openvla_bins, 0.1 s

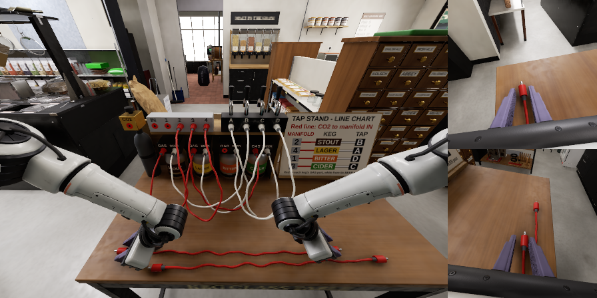R 331 301 461, 71 57 42, 2 58 -82, 30. L -303 311 456, -71 55 43, 5 -57 82, 30. Base. Head 0 35. Camera 533, 0 -82 -57

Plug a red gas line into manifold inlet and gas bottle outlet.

128 129 129 128 128 128 60 128 128 128 128 128 128 61 128 128 128 128 128
